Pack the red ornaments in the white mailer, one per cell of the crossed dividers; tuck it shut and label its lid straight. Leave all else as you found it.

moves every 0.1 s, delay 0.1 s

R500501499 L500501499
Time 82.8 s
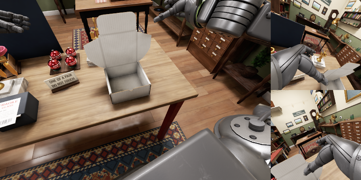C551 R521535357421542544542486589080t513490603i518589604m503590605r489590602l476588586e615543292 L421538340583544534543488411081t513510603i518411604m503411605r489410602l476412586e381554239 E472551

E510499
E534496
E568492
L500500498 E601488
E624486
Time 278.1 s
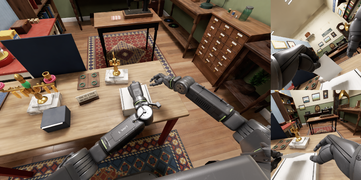C551 R523630369424564506508500600008t512525605i513553605m506537562r492534555l482533550e598602282 L500624358484562577525578443000t514466603i519458605m505459605r491464547l482464543e454619263 E488551

L499500497498512514500
L498500497497512514500t500488496
L499501497498509510500
hold
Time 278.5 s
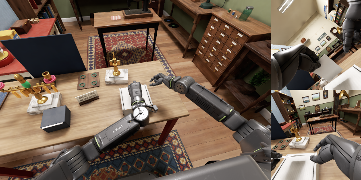C551 R523630369424564506508500600008t512525605i513553605m506537562r492534555l482533550e599602281 L500624357484561577506579439000t513466604i519458605m505459605r491464547l482464543e446618265 E488551

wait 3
L499500499500500500500
hold
hold
L499507501500499501500
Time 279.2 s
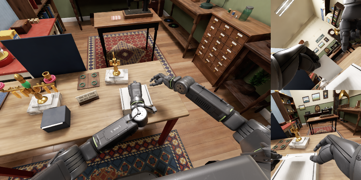C551 R523630369424564506508500600008t512525605i513553605m506537562r492534555l482533550e599602282 L501624357485561577504579438000t513466604i519458605m505459605r491464547l482464543e445618265 E488551

L499513502500498501500
L499515502t499488495
L500513500
L500511498
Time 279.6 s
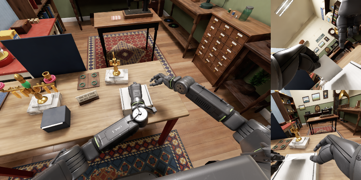C551 R523630369424564506508500600008t512525605i513553605m506537562r492534555l482533550e598602282 L500628358483561577504579438000t513466604i519458605m505459605r491464547l482464543e447618265 E488551

L500511496
L500513494
R498502498 L500515493e500500499
R491509497 L501517492
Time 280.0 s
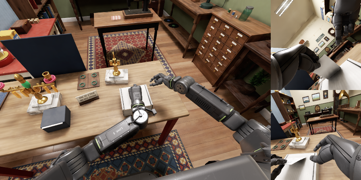C551 R523630369424564506508500600008t512525605i513553605m506537562r492534555l482533550e598602282 L501631357483561577504579438000t513466604i519458605m505459605r491464547l482464543e447618264 E488551

R483517495 L501518491
R476523494 L501519490
R473526493 L501520489
R473527493 L501521489
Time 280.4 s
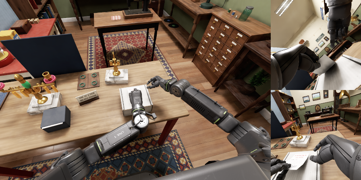C551 R518636368424564506507500600008t512525605i513553605m506537562r492534555l482533550e595605281 L501637355483561577504579439000t513466604i519458605m505459605r491464547l482464543e448619263 E488551

R474527493 L501522489
R478524495 L502521490
R482521496 L501520491
R485518498 L501514493
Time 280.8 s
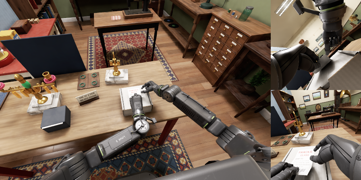C551 R510645366424564506508500600008t512525605i513553605m506537562r492534555l482533550e587612280 L502645351483561577504579439000t513466604i519458605m505459605r491464547l482464543e449621260 E488551

R487516499
R489513501
R491509504
R494506508
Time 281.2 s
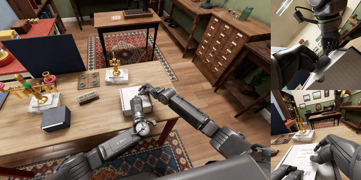C551 R506649367424564506508500600008t512525605i513553605m506537562r492534555l483533550e582614281 L502647350483561577504579439000t513466604i519458605m505459605r491464547l482464543e450621260 E488551

R495506510
R496505509500500500500
R497505505
Rl499500501
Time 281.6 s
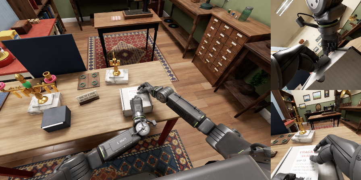C551 R505649370424565507508499600007t514524605i513552605m506537562r492534555l483533549e580614284 L502647351483561577504579439000t513466604i519458605m505459605r491464547l482464543e450621260 E488551

hold
Rl498501502
Rt498501500i499502501
Rt498501499i499503501 Lt499494498i499504499m500503499
L500499500t501500500i500501500m500501500
Rl499500501 Lt500501500i500499500m500499500
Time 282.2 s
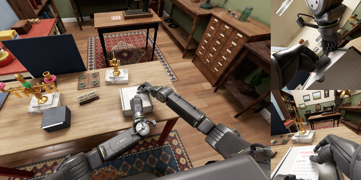C551 R505649370424565507508499600007t514524605i513552605m506537562r492534555l482533550e580614284 L502647351483561577504579439000t513467604i519458605m505459605r491464547l482464543e450621260 E488551

Rt498501500i499504501 L500499500t500502500i500498500m500498500
Lt500502500i500497500m500497500
Ri499505501 Lt500502500i500497500m500497500
Lt500506500i500493500m500491500r500502502l500502502
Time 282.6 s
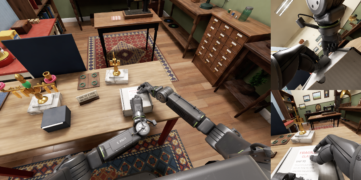C551 R505649370424565507508499600006t513525604i513552605m506537562r492534555l481533551e580614284 L502646351483561577504579438002t513470604i520455605m505456605r491464547l482464543e450621260 E488551

Lt500507500i500493500r500501503l500501502
Ri499506501 Lt500507500r500502506l501502505
Ri498506501 Lt500505500l500501503
Rt497500500 Lr500500503l500500501
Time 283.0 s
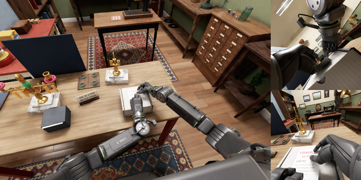C551 R505649370424564507508499600006t513525604i513552605m506537562r492534555l481533551e580614284 L502646351483561577504579439015t513476604i520449605m505448605r491465550l482466545e450621260 E488551

Ri498506501 Lr500500502l500500501
L499500498r500500502
Ri498507501l501500500 L501500490t499500500
L503500480t499499500l500500501
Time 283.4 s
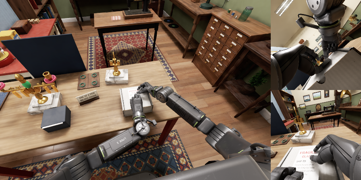C551 R505649370424564507508499600006t513526604i513552605m506537562r492534555l481533551e580614284 L502646351483561577504579439019t513479604i520448605m505448605r491466555l482467548e450621260 E488551

L505499471l500500501
L505497468t497499500l500500501
L498494479t498498500l501500501e494508482
L490492497t500497500e493504490
